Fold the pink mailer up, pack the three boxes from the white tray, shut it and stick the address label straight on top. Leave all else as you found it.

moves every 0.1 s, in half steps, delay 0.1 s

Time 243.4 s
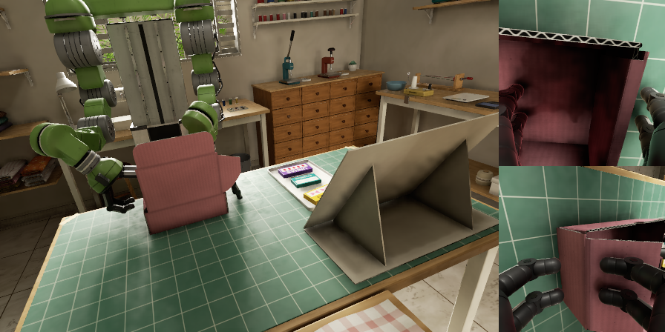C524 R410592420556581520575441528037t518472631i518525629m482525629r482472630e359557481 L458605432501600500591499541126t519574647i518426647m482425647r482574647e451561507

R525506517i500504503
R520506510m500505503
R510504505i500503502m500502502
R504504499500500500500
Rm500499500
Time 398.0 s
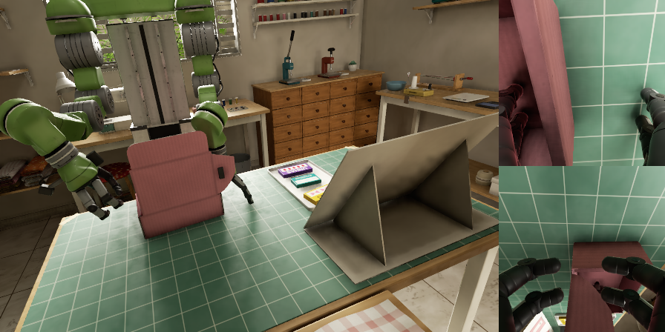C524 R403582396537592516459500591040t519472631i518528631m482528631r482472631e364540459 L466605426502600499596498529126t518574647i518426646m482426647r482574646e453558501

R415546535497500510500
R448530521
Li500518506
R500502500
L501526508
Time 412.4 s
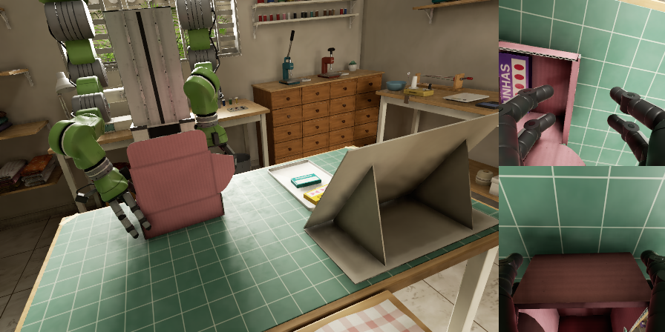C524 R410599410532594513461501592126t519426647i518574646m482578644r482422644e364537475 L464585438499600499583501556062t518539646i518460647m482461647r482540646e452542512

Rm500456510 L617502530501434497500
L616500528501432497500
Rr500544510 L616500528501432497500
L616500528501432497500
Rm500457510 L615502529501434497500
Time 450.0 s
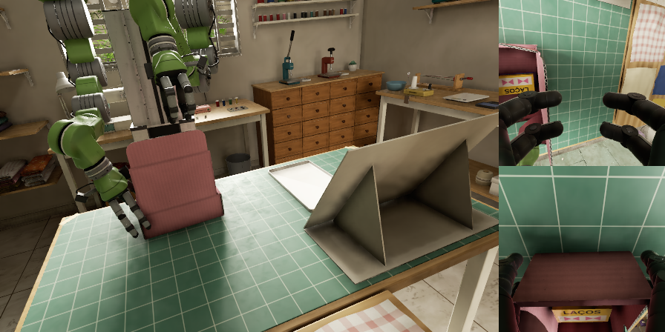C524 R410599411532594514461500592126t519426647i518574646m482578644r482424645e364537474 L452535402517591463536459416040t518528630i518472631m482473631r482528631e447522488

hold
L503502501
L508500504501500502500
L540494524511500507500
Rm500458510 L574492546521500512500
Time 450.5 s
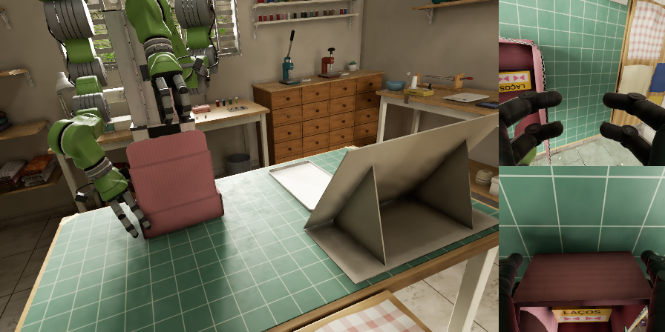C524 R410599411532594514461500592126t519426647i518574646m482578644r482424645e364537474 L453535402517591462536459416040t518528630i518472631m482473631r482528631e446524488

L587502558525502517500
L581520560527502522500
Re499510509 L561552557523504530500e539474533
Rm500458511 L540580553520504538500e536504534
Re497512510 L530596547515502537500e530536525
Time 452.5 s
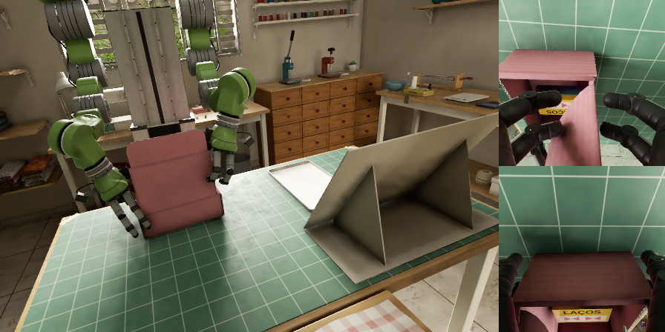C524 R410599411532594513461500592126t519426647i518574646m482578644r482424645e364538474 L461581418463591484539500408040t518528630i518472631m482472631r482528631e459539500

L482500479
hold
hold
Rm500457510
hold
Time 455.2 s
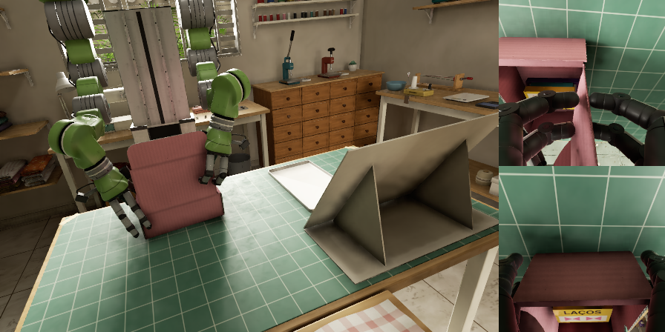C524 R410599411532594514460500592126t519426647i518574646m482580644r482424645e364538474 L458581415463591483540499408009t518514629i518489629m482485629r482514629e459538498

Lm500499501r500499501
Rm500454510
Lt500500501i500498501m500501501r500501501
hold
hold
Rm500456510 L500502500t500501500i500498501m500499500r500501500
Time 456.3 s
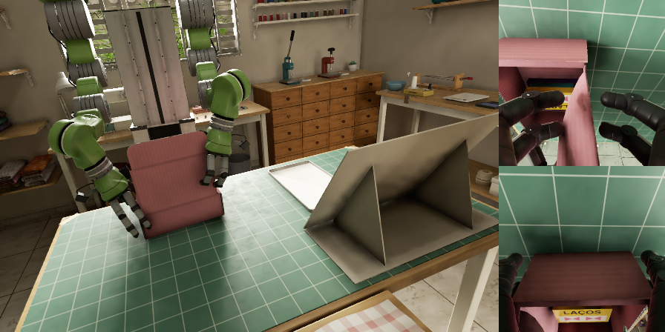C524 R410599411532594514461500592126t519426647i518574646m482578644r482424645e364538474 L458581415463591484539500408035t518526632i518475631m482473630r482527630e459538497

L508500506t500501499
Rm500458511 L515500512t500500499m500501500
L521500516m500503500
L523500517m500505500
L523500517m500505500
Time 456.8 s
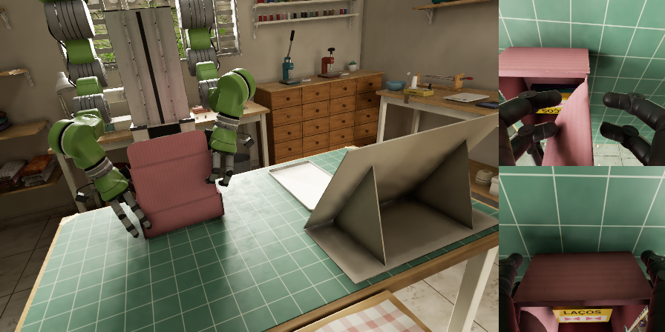C524 R410599411532594514461500592126t519426647i518574646m482580644r482424645e364538474 L462581418463591484540500408040t518528631i518472631m482467630r482528630e459538499

Rm500456511 L524498515m500505500
L528500513
Rm500455511 L531502514
L536500517
L538498518
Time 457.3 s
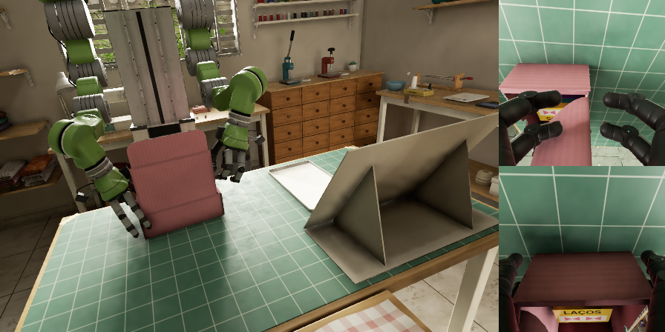C524 R410599411532594514461500592126t519426647i518574646m482580644r482424645e364538474 L469581422463591484540500408040t518528631i518472631m482472630r482528630e461538501

Rm500454511 L526500512
hold
Rm500454510
hold
Rm500454510 L500492500501500497500
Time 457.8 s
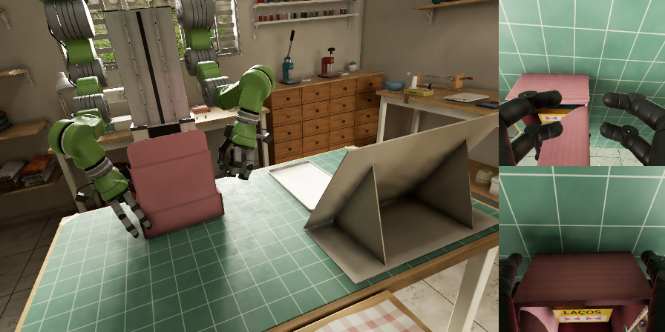C524 R410599411532594514461500592126t519426647i518574646m482579644r482424645e364538474 L474581424463591484540500408040t518528631i518472631m482472630r482528630e463538501

L500454500504500492500
L498412501505500485500
L498390501508500480500
Re497510510 L495388498508500480500e493420481
Rm500456510 L488392483502498476500
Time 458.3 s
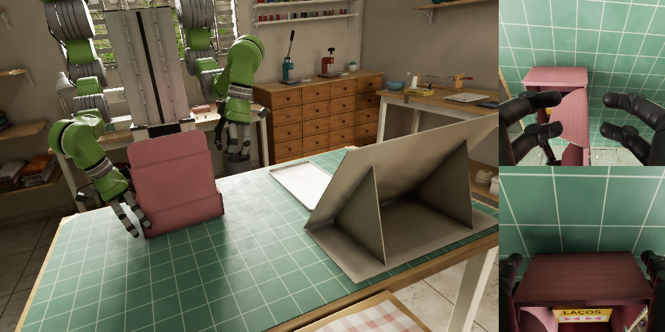C524 R410599411532594514461500592126t519426647i518574646m482578644r482424645e364538474 L474563424474596487540499408040t518528631i518472631m482472630r482528630e462531499

L480398469495498468500
L474402458491498463500
L468408452486496462500
Rm500457510e498510511 L447434447480496467500e460476484
L427464445475498473500
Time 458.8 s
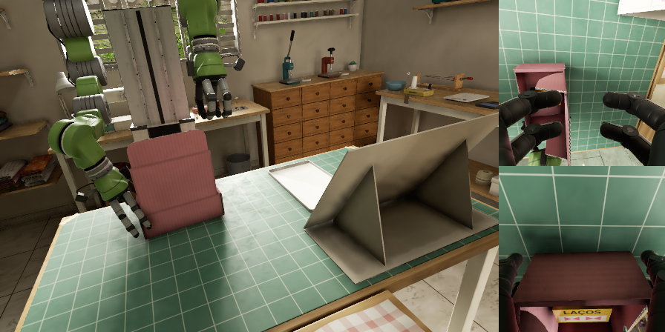C524 R410599411532594514460500592126t519426647i518574646m482578644r482424645e364539474 L469538414504598479540479411040t518528631i518472631m482472630r482528630e456515493

L413490448474500480500
L413504453474500486500
L443510472483500493500
L478504491
Rm500458511 L498502501
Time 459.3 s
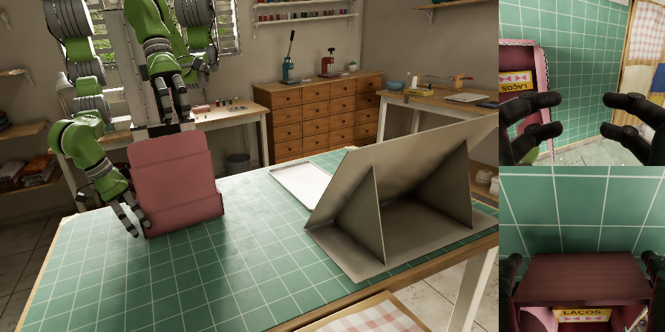C524 R410599411532594514460500592126t519426647i518574646m482578644r482424645e364539474 L451535402518591462536458417040t518528631i518472631m482472630r482528630e446520491

hold
hold
Rm500456511
L502500499
hold
Rm500455511 L503502501
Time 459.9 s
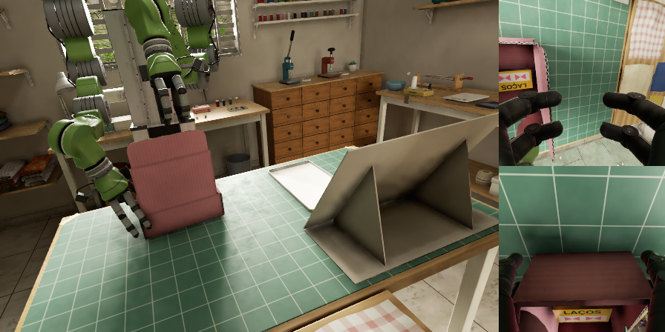C524 R410599411532594514461500592126t519426647i518574646m482580644r482424645e364539474 L451536403517591461536458417040t518528631i518472631m482472630r482528630e446520491

hold
Rm500454511 L500500500
hold
Rm500454510 L499510498
L501528496
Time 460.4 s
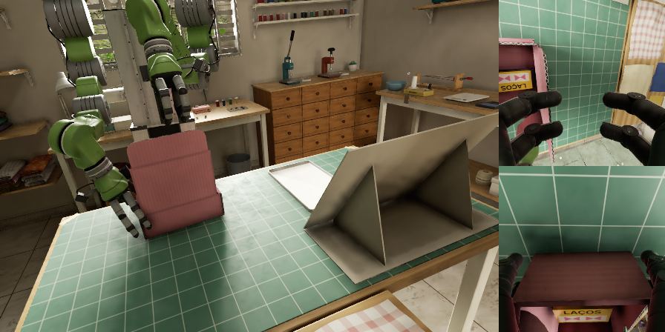C524 R410599411532594514461500592126t519426647i518574646m482580644r482424645e364539474 L451536402517591461536458417040t518528631i518472631m482472630r482528630e446520491

Rm500454510 L502534495
L503528497
L501518502
L499512504
Rm500456510 L496512508m500498501
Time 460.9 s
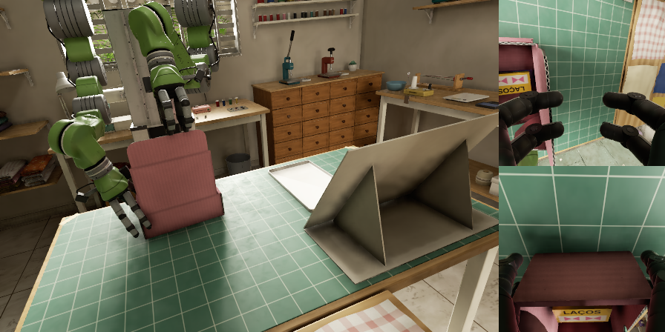C524 R410599411532594514460500592126t519426647i518574646m482578644r482424645e364539474 L451542402517591461536458417038t518528631i518474629m482474629r482528630e446524492

L495512510i500497502m500497502
L495514515m500496503
L492516520i500496503
L491520522i500495503m500495504
L491524522i500494504m500494504
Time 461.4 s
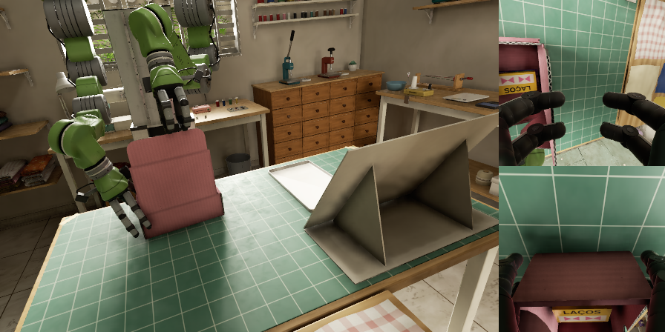C524 R410599411532594514460500592126t519426647i518574646m482578644r482424645e364539474 L450542406517591461536458417036t518528631i518476629m482476629r482528630e446525495

Rm500457510 L491530522i500493504m500493504
Rr500539510 L491536522i500491504m500492505
L491544522i500490505m500490505
L492552520i500489506m500489506
Rm500458510r500541510 L493564517i500487507m500487507
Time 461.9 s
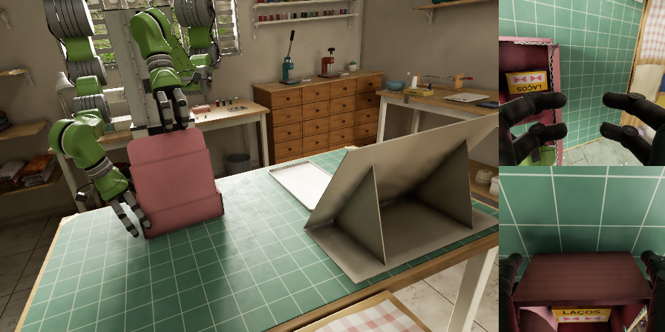C524 R410599411532594514461500592126t519426647i518574646m482577645r482422645e364539474 L447545412516591461536458417035t518528631i518477628m482477628r482528630e446527501

Rr500542510 L495562510i500489505m500489505
Rr500543510 L497552510505500502500i500495502m500495502
L498546507518500508500i500499500m500499500
L499544504527500511500i500501500m500501500
L501540502532500512500i500503499m500503499
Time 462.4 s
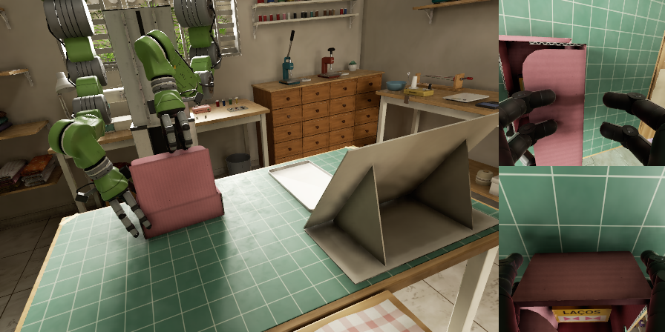C524 R410599411532594514461500592126t519426647i518574646m482578644r482423645e364539474 L445557415514594468537465414047t518528631i518465633m482465633r482528630e446531504

Rr500543509 L498538507530500513500i500503499m500503499
L494534513528500513500i500503499m500503499
L495526515520500510500i500503500m500503500
Li500502500
Li500502500m500502500
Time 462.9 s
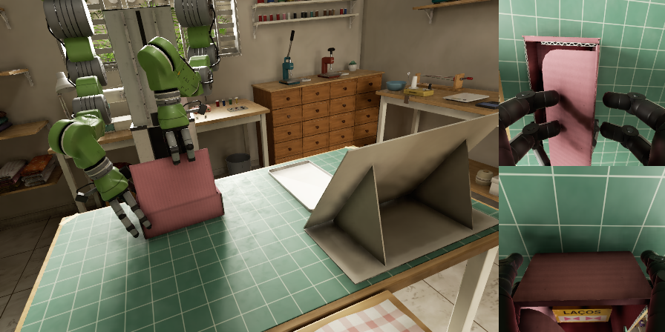C524 R410599411532594514461500592126t519426647i518574646m482579644r482424645e364539474 L444566418503600492540492409042t518528631i518470631m482470631r482528630e447527496

L500504500500500500500i500502500m500502500
hold
Li500501500
Rr500541509
L496512512502500499500
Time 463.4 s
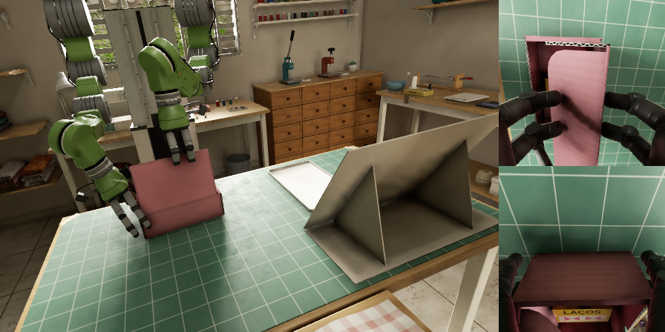C524 R410599411532594514461500592126t519426647i518574646m482579644r482424645e364539474 L444566419503600493540493408040t518528631i518472631m482472631r482528630e447527496

L487528530503500501500
L483540540499500498500
L483546542492500494500
Rr500540509 L484548538482500492500
L486548533475500490500
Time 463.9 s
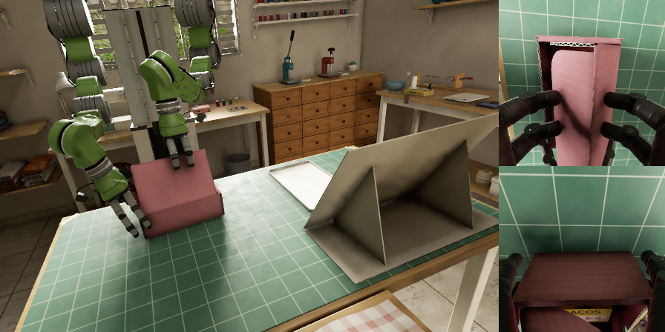C524 R410599411532594514461500592126t519426647i518574646m482579644r482424645e364539474 L441574426505599489539488409041t518529631i518472631m482471631r482528630e447532504

Rm500456510 L489546529473500489500t500498500i500501499
L491542522470500487500i500502499m500502499
L493538517473500489500r500499501
L495534515475500490500t500498500m500503498
L495526510483500493500i500503499
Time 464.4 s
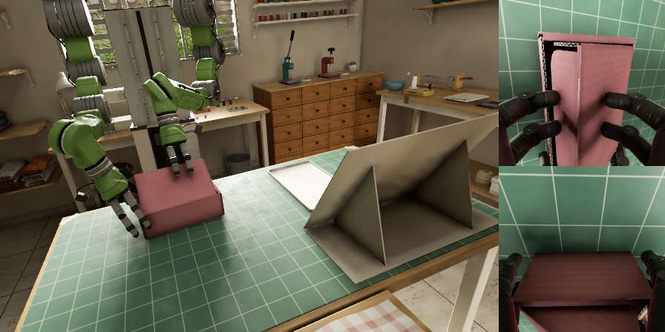C524 R410599411532594514461500592126t519426647i518574646m482578644r482424645e364539474 L439583432515593467537464414042t518529630i518471631m482471632r482528631e448542524

Lr500498500
L500504500497500499500t500497500m500503499
hold
Li500504499m500504499
R500500500500500500500 Lt501497499r500498499
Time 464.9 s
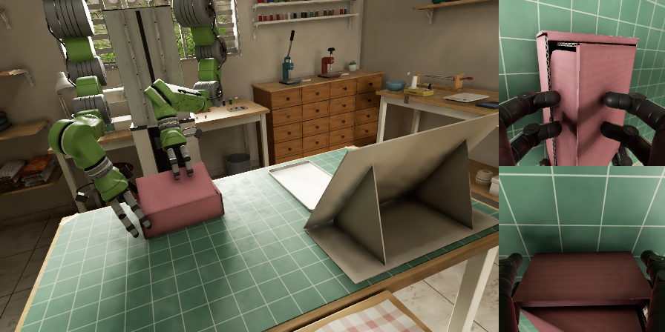C524 R410599411532594514461500592126t519426647i518574646m482578644r482424645e364539474 L438586433518590459535456418042t518529631i518471631m482471631r482529631e450544530

Rr500540509 Lt501496499
Lr500497499
Lt500497499m500504499r500498499
hold
R501498502500500500500 Li500504498
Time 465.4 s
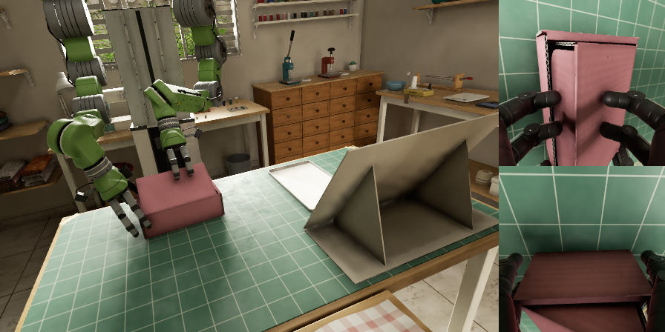C524 R410598410532594515461499592126t519426647i518574646m482577644r482426646e364539474 L438586433518590460535456418040t519528631i518472631m482472631r482527630e450544530

Rm500458510
hold
Rr500537508
hold
R501498502500500500500 Li500503499
Lr500500501
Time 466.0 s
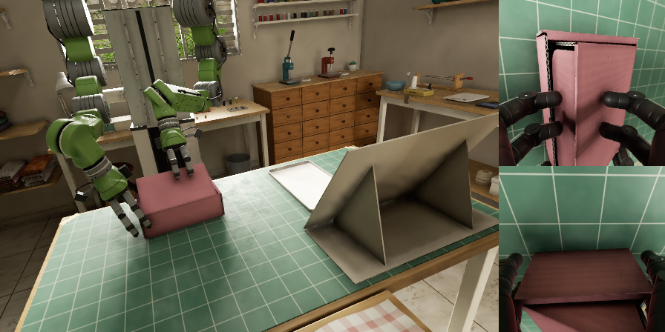C524 R410598411531594516461497592126t519426647i518574646m482577645r482426646e364538473 L438586433518590460535456418039t519527630i518473630m482472631r482527630e450544530

Rr500536508 Lt499498500i500503500
hold
Rt500497498i500503498m500462509r500532507 L499502503503500501500
Rt500491495i500509495m500470507r500524506 L498504507510500505500
Rt500485491i500514491m500478505r500514503 L495508510518500508500
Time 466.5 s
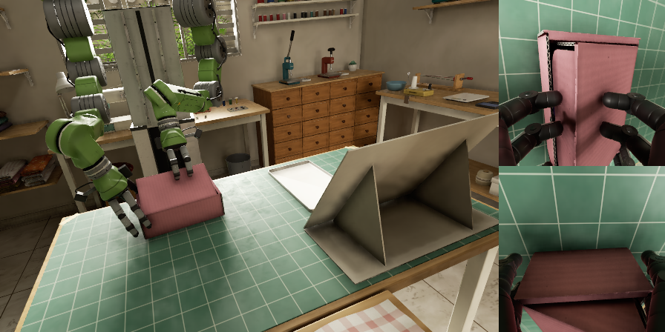C524 R410597410531593517461496592126t519424646i518576646m482577645r482427647e365538472 L438586433518590461535457417039t518528631i518473631m482473631r482528631e450544530

Rt500485490i500514490m500485502r500507500 L496510512523500511500t500498499i500502499r500500499
Rm500489501r500504499 L496510512526500512500m500501500
Rm500494500r500500498 L496510512526500512500i500498500m500498500
Rt500500499m500499499r500497497 L496512512526500512500m500497501
Rm500503498r500494497 L495510510525500510500t500500501i500498501
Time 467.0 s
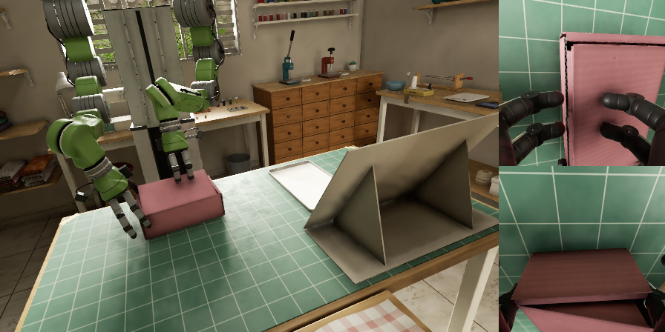C524 R410598410531594517461497592126t519408635i518590636m482573644r482425643e364538473 L437589436509597479538477411036t518526630i518475630m482475630r482528630e448542523

Ri500501500m500507497r500492496 L496510508522500509500
Rm500510496r500489495 L498510505520500508500t500501500
Rm500513494r500489495 L499510504518500508500t500501500
Rm500512494r500492496 L499512504515500507500
R499500503 L499512504513500506500r500499501
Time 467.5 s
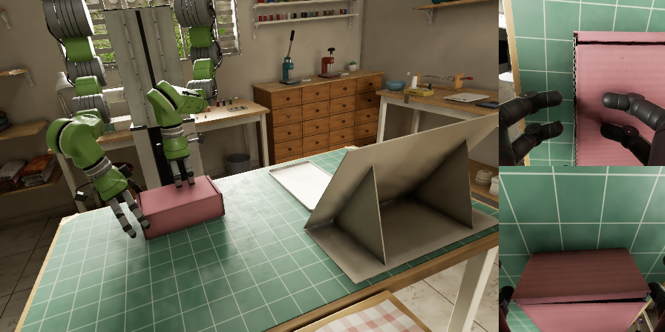C524 R410597410531594516461497592126t519409635i518592635m482585638r482411637e364538473 L436592438500600500539500408038t518527630i518473631m482472631r482528630e447539514

Rm500505498r500498499 L499512504
L499510503t500501501
hold
L499510504502500499500t501502502r500501502
hold
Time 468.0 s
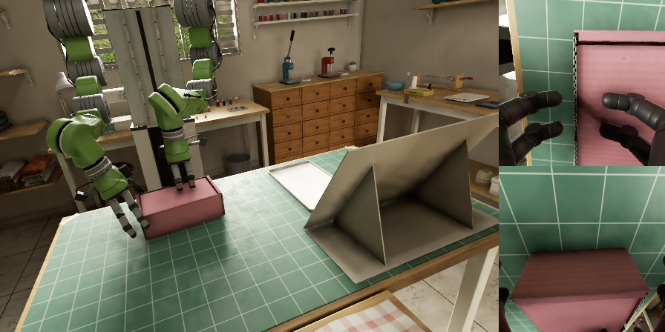C524 R410598411531594516461497592126t519409635i518592635m482592635r482408635e364538473 L436593438498600503540504408038t518527630i518473631m482472631r482527630e447539512

hold
R479486495489498500500 L505468502497500499500t500498502i500503500m500503500r500498502
R460472489484496502500 L511432500490502497500t500496501i500505500m500505500r500496501
R458448490489498506500 L524428489473504490500i500505500m500505500r500495500
R465430491493500511500 L538454486460504484500t500496499i500504500m500504500r500496499
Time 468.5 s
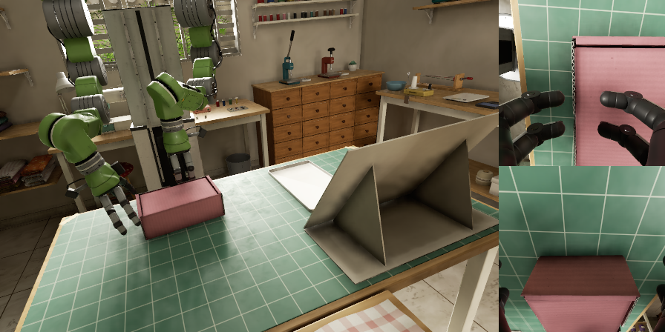C524 R405594408531595510459503591126t519409635i518592635m482592635r482408635e362538476 L437584437500600498539498408032t519524631i518476631m482475631r482525631e447537513

R469422492494500513500 L545474484453506483500t500502500i500501500m500501500r500499500
R474428492496500512500 L546484481453506481500t500497498i500509496m500509496r500491496
R485454495 L546490479451506482500t499500500i500501500m500501500r500499500
L546490479451506482500t500498499i500504499m500504499r500496499
L546490479449506482500t500500501i500497502m500497502r500503502
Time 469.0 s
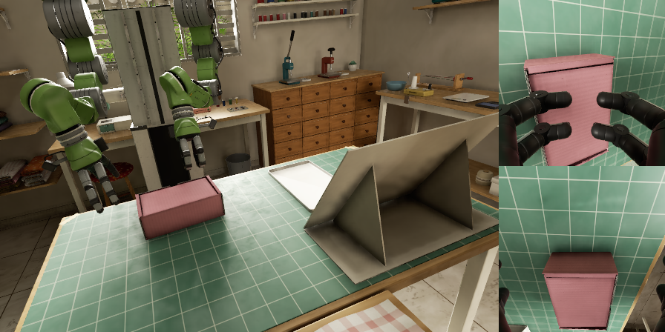C524 R398578406523597506460504591126t519409635i518592635m482592635r482408635e362533475 L450579431514589457530455416024t518522630i518482629m482481629r482519629e449542529

L546490479449506482500
L546490481449506482500i500497501
R499498503 L543490483452506483500
L526494491468504488500
hold
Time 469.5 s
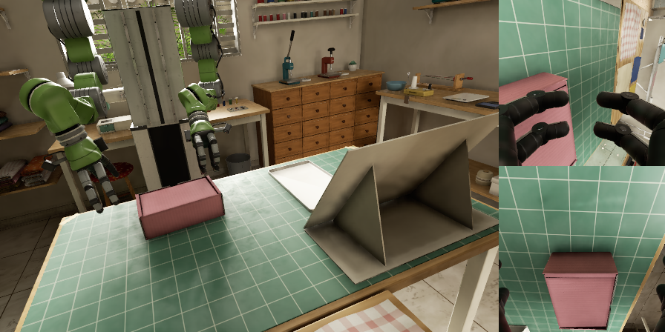C524 R398578406523597506459504591126t519409635i518592635m482592635r482408635e362533475 L462576424522561424517421441026t519522630i518479631m482479631r482521631e450545548

hold
hold
hold
hold
R499498504 L499496503
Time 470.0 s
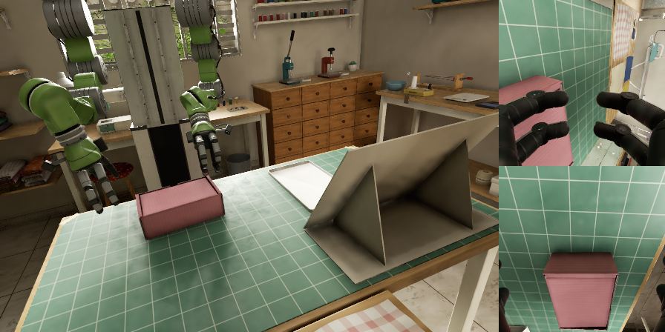C524 R398578406523597507459503591126t519409635i518592635m482592635r482408635e362533475 L462576424523559422516419443027t519522630i518479631m482479631r482521631e450545549

L498496505
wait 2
R499500503
hold
B500502500
B499506500
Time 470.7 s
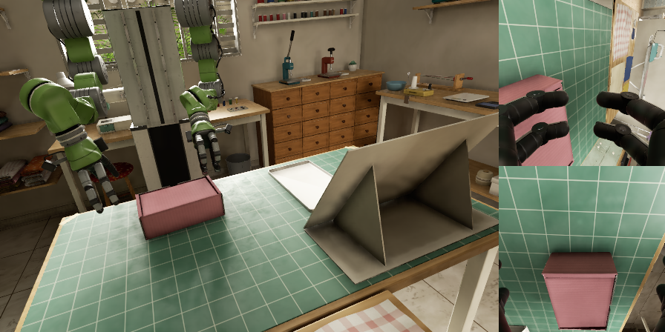C524 R398578407523597507459503591126t519409635i518592635m482592635r482408635e362533475 L462575424523559422516419443027t519522630i518479631m482479631r482521631e450545550

B497513500
B496520500
R506496506499500503500 B495527500
B493534500
R505498502 B492540499
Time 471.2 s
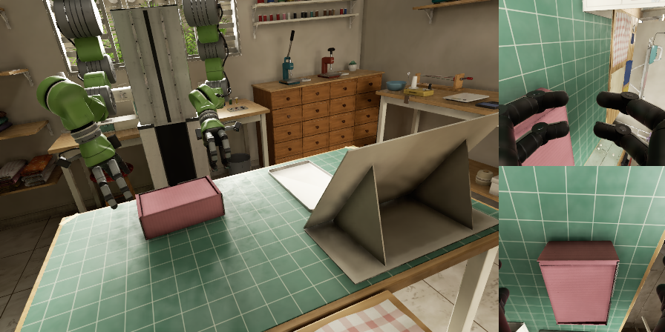C524 R406578411522597506459503591126t519409635i518592635m482592635r482408635e369533479 L470575429523559422516419443027t519522630i518479631m482479631r482521631e457545554

B491545499
B490550499
B489554500
B488557500
B488561500
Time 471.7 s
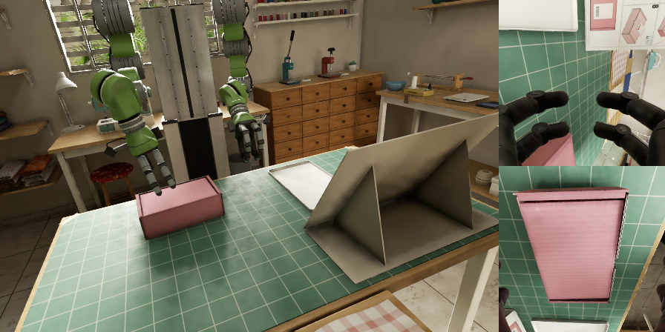C524 R430578423522597506460503591126t519409635i518592635m482592635r482408635e392533490 L494575440523559422516419443027t519522631i518479631m482479631r482521631e480545565

B487564499
B487565499
B487566499
B487566499
B487565499
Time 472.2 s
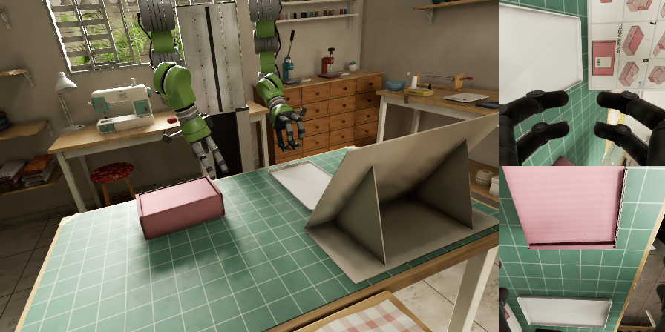C524 R459578437522597506460503591126t519409635i518592635m482592635r482408635e423533505 L523575454522559422516419443027t519522630i518479631m482479631r482521631e511545580

B487563500
B487562500
B488559500
B489555499
B490550499
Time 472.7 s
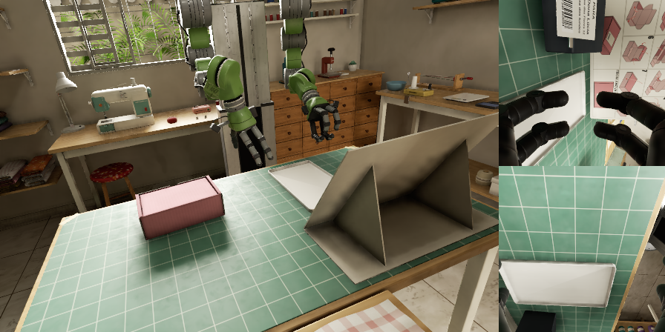C524 R492578453522597506460503592126t519409635i518592635m482592635r482408635e454533520 L556575471522559422516419443027t519522631i518479631m482479631r482521631e542545595

B491545499
B492540500
B493535500
B495528500
B496521500
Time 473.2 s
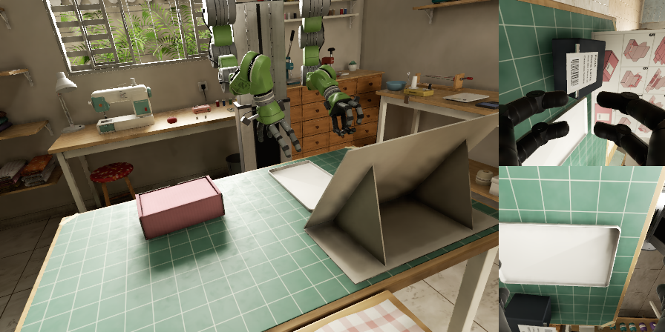C524 R511578462522597506460503592126t519409635i518592635m482592635r482408635e475533531 L575575480522559422515419443027t519522630i518479631m482479631r482521631e564545605

B497514500
B498507500
hold
hold
hold
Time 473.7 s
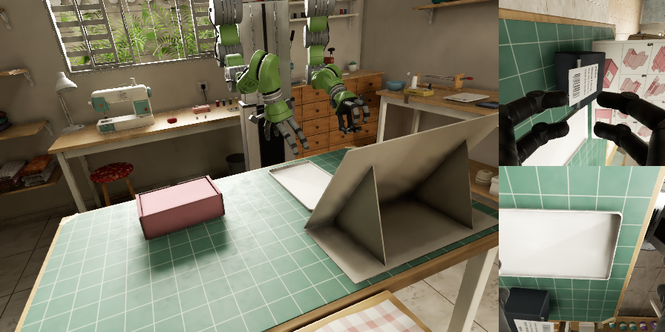C524 R517578465522597506460503592126t519409635i518592635m482592635r482408635e481533534 L581575483522559422515419443027t519522630i518479631m482479631r482521631e570545608

hold
hold
L503504501496500499500
L504524494479500495500
L503544486462500490500
